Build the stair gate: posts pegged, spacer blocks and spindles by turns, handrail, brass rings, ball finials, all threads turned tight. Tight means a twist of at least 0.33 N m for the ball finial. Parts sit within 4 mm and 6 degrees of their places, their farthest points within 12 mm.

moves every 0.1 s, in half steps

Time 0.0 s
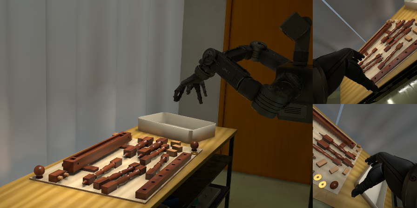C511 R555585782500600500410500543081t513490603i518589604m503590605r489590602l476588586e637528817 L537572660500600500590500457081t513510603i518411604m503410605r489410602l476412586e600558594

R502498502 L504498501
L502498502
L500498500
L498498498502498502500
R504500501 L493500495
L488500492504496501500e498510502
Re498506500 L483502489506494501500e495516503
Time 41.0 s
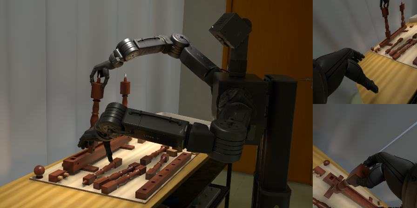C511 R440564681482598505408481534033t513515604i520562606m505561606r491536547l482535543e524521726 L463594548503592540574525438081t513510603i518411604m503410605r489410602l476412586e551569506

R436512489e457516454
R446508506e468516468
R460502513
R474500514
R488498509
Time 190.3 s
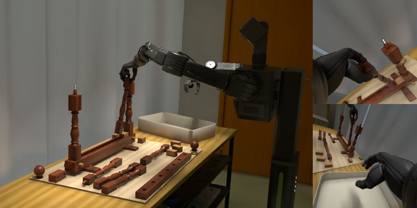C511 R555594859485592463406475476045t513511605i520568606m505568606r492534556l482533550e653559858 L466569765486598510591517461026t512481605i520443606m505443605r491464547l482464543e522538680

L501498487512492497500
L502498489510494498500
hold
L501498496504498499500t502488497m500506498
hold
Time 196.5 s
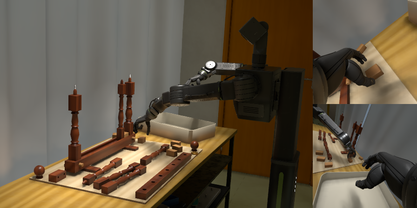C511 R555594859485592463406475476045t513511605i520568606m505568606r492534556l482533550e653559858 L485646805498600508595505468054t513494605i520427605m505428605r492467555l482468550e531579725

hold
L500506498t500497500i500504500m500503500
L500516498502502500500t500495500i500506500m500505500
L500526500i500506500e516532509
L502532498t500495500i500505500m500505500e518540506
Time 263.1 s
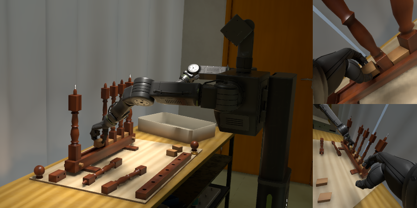C511 R524594794486592463406475476045t513511605i520568606m505568606r492534556l482533550e622559794 L438635720490599512591514461026t512481604i520443605m506443605r491464547l482464542e492563643

hold
L501504504500500498500e503518505
L502510508499498496500e505530511
L502514508
L501512504
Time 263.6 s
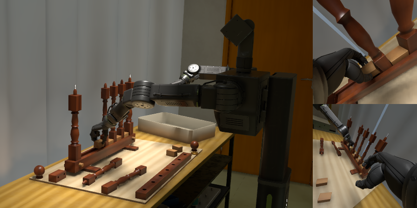C511 R524594794485592463406475476045t513511605i520568606m505568606r492534556l482533550e622559794 L438637721491599511592512462026t512481604i520443605m506443605r491464547l482464542e492565644

L506508499
L507506496500500498500
L505508497499500494500
L502510500495500489500
L498512502495500487500
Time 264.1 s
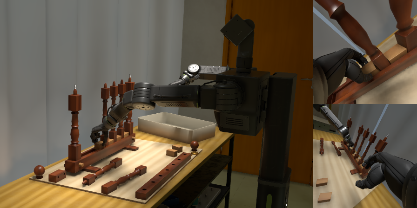C511 R524594794485592463406475476045t513511605i520568606m505568606r492534556l482533550e622559794 L438639722495599510592508462026t513481604i520443605m506443605r491464547l482464542e493567645

L499512504495500487500
L500510502
L502508502
L502504498
hold
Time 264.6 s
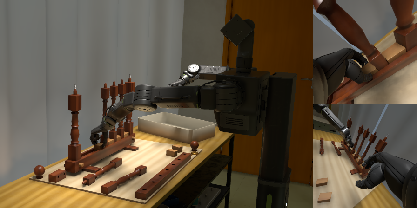C511 R524594794485592463406475476045t513511605i520568606m505568606r492534556l482533550e622559794 L438641722500600508592503462026t513481604i520443605m506443605r491464547l482464542e494570648

hold
Lt501490498i500505499m499505499
L502498498t500497500i500502500m500502500
L502496498t500501500i500499500m500499500
L502494498t500501500i500499500m500499500
L501486496t500501500i500498500m500498500
L500476492t500502500i500497500m500497500
L500464490t500505500i500493500m500494500r500501501l500501501
L503458485t500510500i500488500m500489500r500501504l501502502
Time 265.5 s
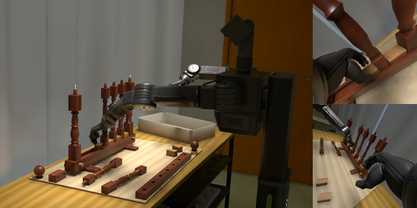C511 R524594794486592463406475476045t513511605i520568606m505568606r492534556l482533550e622559794 L438638722500600508592503462034t512485605i520439605m506438605r491464547l481465543e493568646

L529462475t500509500i500489500m500489500r500501503l501502505
L559468461r500501506l500501503
L589474448
L607476438m499499500r500501504l500500501e485452421
L614484432500502498500r500500502e490458418
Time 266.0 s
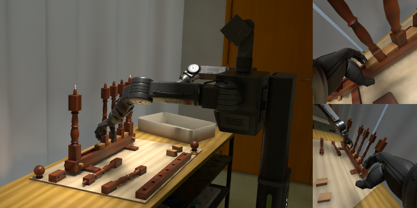C511 R524594794486592463406475476045t513511605i520568606m505568606r492534556l482533550e622559794 L449632715499600508592504462053t512494605i520428605m506428605r491466554l481467547e490560634

L615492428498504498500l500500501e494466428
L614504422495506497500l500500501
L611512418493508497500l500500501
L609518417491508498500l501500501
L609522417492510500500l501500501e503502440
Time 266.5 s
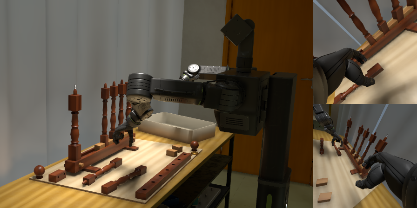C511 R524594794486592463406475476045t513511605i520568606m505568606r492534556l482533550e622559794 L471632700500600505591503459053t512494605i520428605m505428605r491466555l482467548e489555619

L607524417492510500500e505506446
L601530421492510500500l500500501e505512456
L582546435e502522471
L559562452496506499500
L535568472
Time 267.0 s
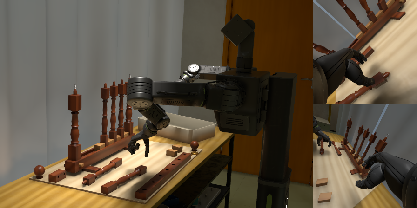C511 R524594794485592463406475476045t513511605i520568606m505568606r492534556l482533550e622559794 L488640686499600501589501453053t512494605i520428605m505428605r491466555l482467549e490559611

L517562486498502498500
L509542494
hold
hold
hold
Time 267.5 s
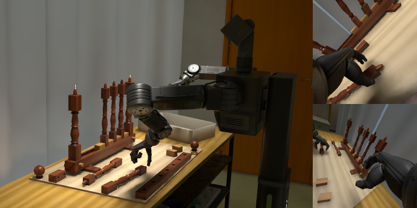C511 R524594794486592463406475476045t513511605i520568606m505568606r492534556l482533550e622559794 L491648684500600500588500453053t512494605i520428605m505428605r491466555l482467549e490564612

hold
L502510498t500498500i500503500m500503500
L502520500t500495500i500505500m500505500
L502530500
L502534500t500496500i500505500m500505500
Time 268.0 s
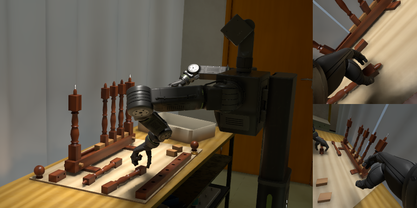C511 R524594794486592463406475476045t513511605i520568606m505568606r492534556l482533550e622559794 L491651684500600500588500453045t512490605i520432605m505432605r491466555l482467549e490566612

L502534498t500496500i500505500m500505500
L502534498t500496500i500505500m500505500
L502524498t500496500i500505500m500505500
Lt500496500i500505500m500505500
Lt500496500i500505500m500505500
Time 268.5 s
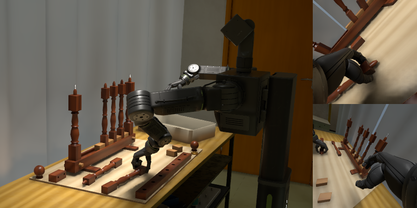C511 R524594794486592463406475476045t513511605i520568606m505568606r492534556l482533550e622559794 L491656685500600500588500453032t513484605i520440605m505440605r491466555l482467549e490571613

Lt500496500i500505500m500505500
Lt500495500i500506500m500505500
Lt500500499i500506500m501500500
Lt500495499i499502499m500501499
Lt501490498i499503499m500503499r500500498l501500499
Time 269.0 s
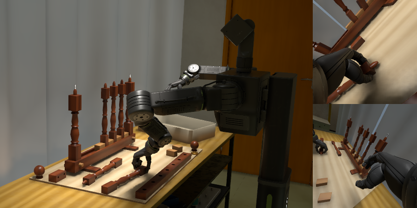C511 R524594794485592463406475476045t513511605i520568606m505568606r492534556l482533550e622559794 L491656685500600500588500453028t512484604i520444606m505443605r491466555l482467549e490571613

L502486502500502500500t501484497i499504498m500505498l501500498
L506462511t501487497r500500497
L510428516t501487497i499507498m500506498l500500498
L509396514r500500498l500500498
Re498500500 L505374505r500500498e500420484
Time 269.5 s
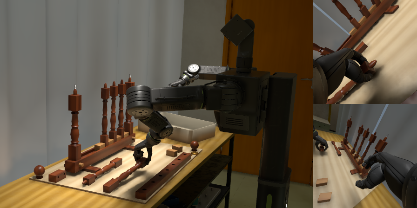C511 R524594794486592463406475476045t513511605i520568606m505568606r492534556l482533550e622559794 L492645687500600500588500452026t513481604i520443605m506443605r492466552l482467546e490566613

L502364500e505412474
L501360496m499507498r500500498l500499498e509404476
L501358496
L502358498
L502360498r500499498l500499498
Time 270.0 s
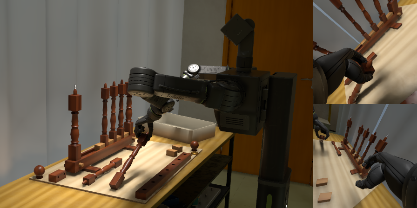C511 R524594794486592463406475476045t513511605i520568606m505568606r492534556l482533550e622559794 L492618687500600500588500452026t513481604i520443605m505443606r492466550l482466544e491548607

L504370499e526414480
L504384501e530408489
L497404486e533424474
L480424457t500488498r500499499e534456441
L461442423e539492406
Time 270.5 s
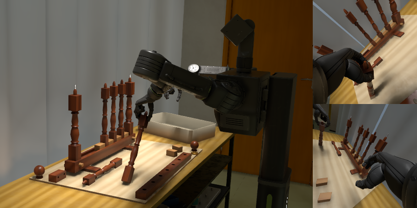C511 R524594794485592463406475476045t513511605i520568606m505568606r492534556l482533550e622559794 L491597684500600500588500452026t513482604i520444605m505443606r492465548l482465543e497533602

L446454395e547514377
L439466378
L435474371
L438486374
L442496384
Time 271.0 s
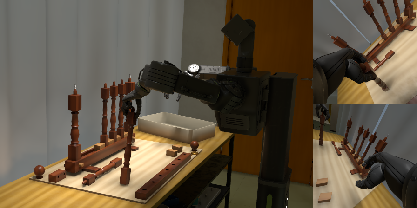C511 R525594794485592463406475476045t513511605i520568606m505568606r492534556l482533550e622559794 L478590661500600501588500452025t513482605i520444605m505444605r492465547l482465543e508540576

L448504401
L458506419
L469494443
L485466467
L493434485e508480498
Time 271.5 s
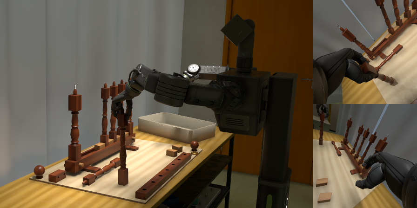C511 R524594794486592463406476476045t513511605i520568606m505568606r492534556l482533550e622559794 L471588648500600500588500452026t512482605i520444605m505444605r492465547l482465543e516547565

L499402494e506460507
L503394497t500487497i500505499r500499499e503458512
L504404499
L504430499
L502458500
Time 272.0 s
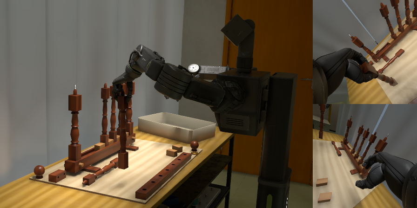C511 R524594794485592463406475476045t513511605i520568606m505568606r492534556l482533550e622559794 L471571648500600500588500452026t512482605i520444605m505444605r492464547l482465543e517541566

hold
hold
hold
hold
hold
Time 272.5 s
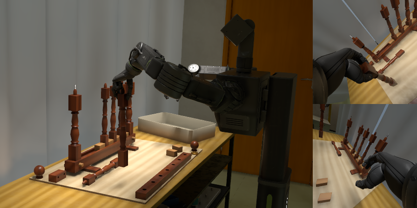C511 R524594794486592463406475476045t513511605i520568606m505568606r492534556l482533550e622559794 L471569648500600500588500452026t512482605i520444605m505444605r492464547l482465543e517540566

hold
hold
L502500500
hold
hold
